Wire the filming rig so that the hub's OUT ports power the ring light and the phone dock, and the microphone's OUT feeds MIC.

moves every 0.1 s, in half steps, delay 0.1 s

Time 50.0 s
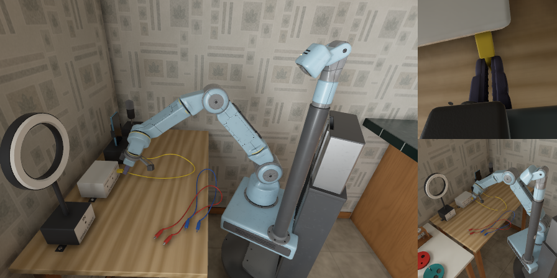C529 R416652434458591500500500600005e509565444

hold
R503498500
R500498500500500500512
hold
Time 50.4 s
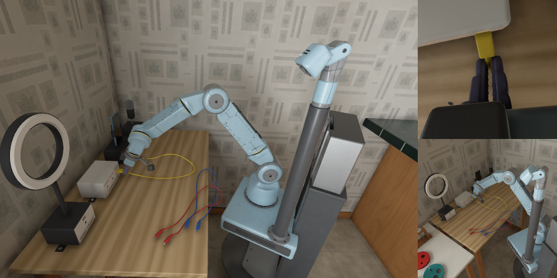C529 R416652434457590500500500600005e509565444

hold
hold
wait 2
R507484498
R516468493500500500505
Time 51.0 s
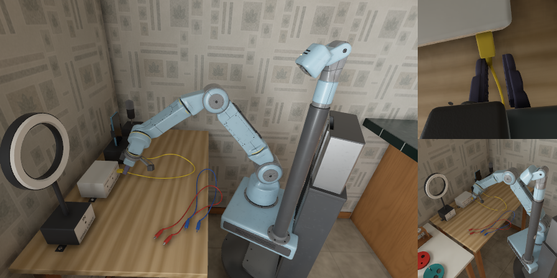C529 R416652434457590500500500600018e509565444

R535456474500492500500
R550456456500480500500
R561458439500470500500
R567468426500464500500
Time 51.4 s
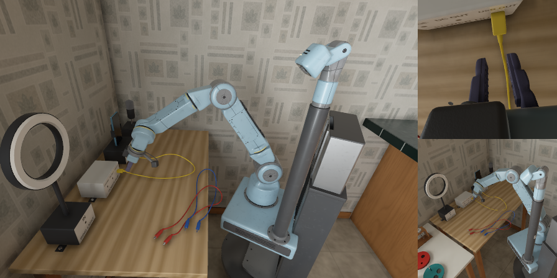C529 R423643428457590497493500600023e517559443

R568478418501462498500
R568482418501462498500
R568490418500462500500
R569494420500462500500
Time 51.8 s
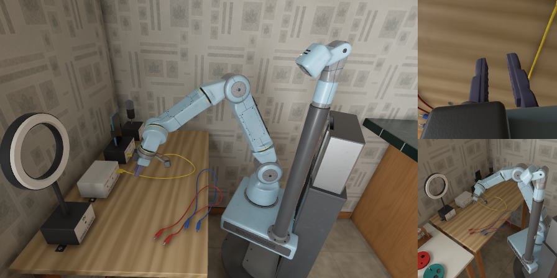C529 R438637412460591486466500594023e527553443

R569500420500462500500
R568508421500462500500
R569514420500462500500
R569520420500462500500
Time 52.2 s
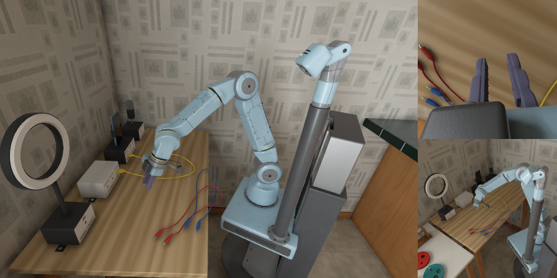C529 R453637394465590475441500580023e533550442

R568526421498462499500
R564530426498464499500
R553528440500470500500
R540520455500480500500
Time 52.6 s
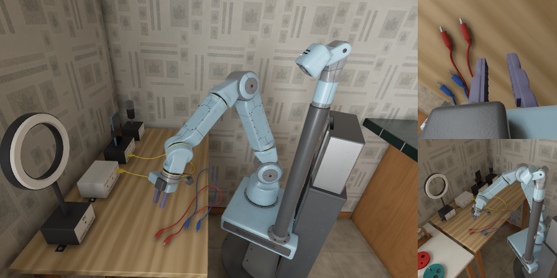C529 R468643377474590466420500560023e532550439

R522512477500490500500
hold
hold
hold
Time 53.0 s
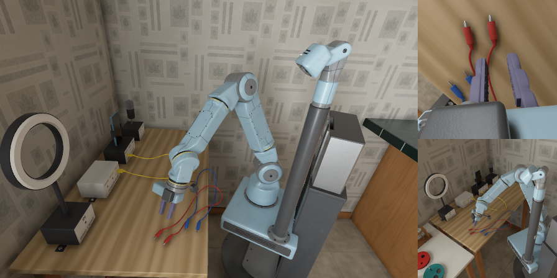C529 R473646371477590464415500552023e531551438

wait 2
R488518483
R477538468
R478544466
R485540474
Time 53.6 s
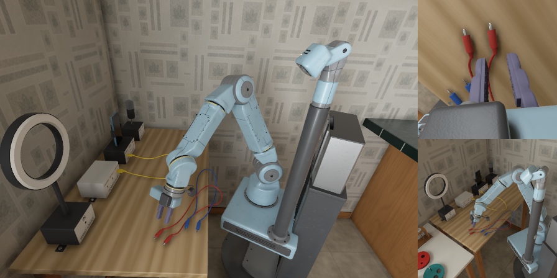C529 R471650367478590464415500552023e527554435

R488538483
R492536491
R498520496
R500508500
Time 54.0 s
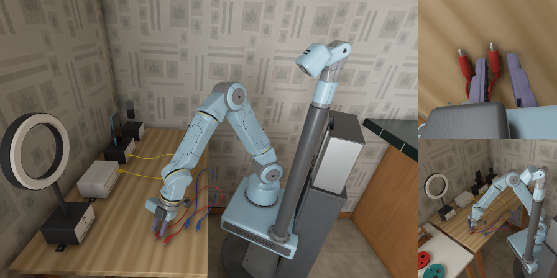C529 R468658363478590464415500552023e520558429

hold
R500502500498502499477
hold
R500502500500500500500
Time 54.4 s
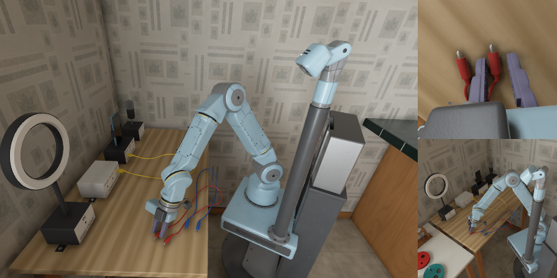C529 R468659363477590463415500553022e520558429

hold
hold
hold
hold
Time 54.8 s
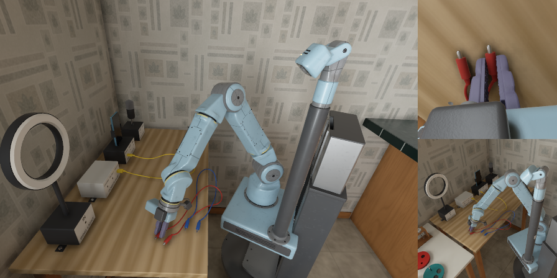C529 R468659363477590463415500553011e520558429

hold
R497478503500502500500
R493452512500506500500
R476440535500516500500
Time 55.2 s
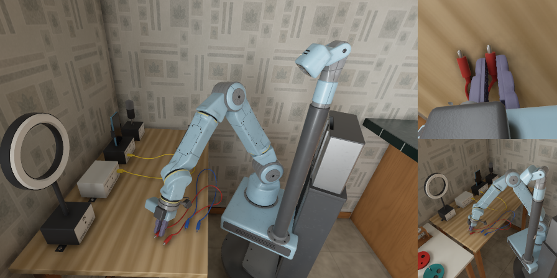C529 R468656364477590463416500554011e521558430

R456444557501526498500
R444448571503532500500
R443454575502534501500
R442462576500536500500
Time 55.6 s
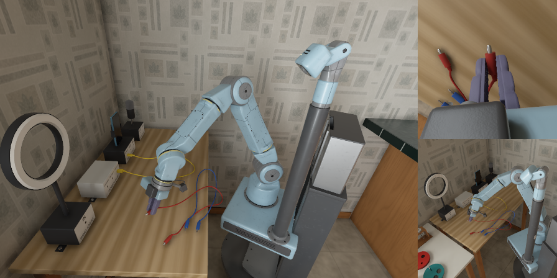C529 R458644377470591470428500570011e527553435

R439468577500536500500
R438474578499536502500
R439480579497536500500
R439488577497536500500
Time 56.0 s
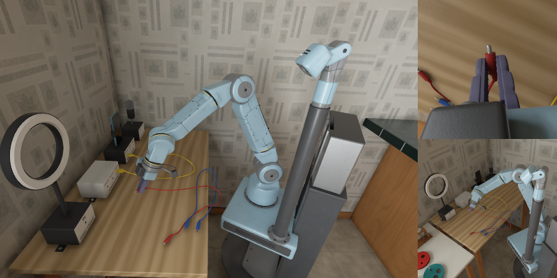C529 R445637393463590478450500586011e529552438

R438494578499536502500
R439504577497536500500
R438510578497536500500
R439518577497536500500
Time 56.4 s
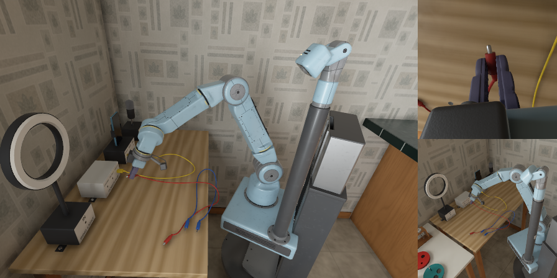C529 R431637411458590487475502597011e524554439

R444522571497532500500
R453522560497526500500
R466516544500520500500
R482508522500512500500
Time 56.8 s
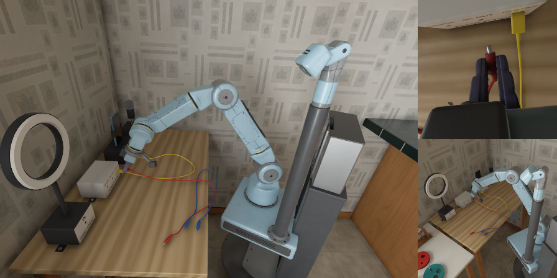C529 R420641425456590495497504600011e516559441

hold
hold
hold
R499518489
R498536477
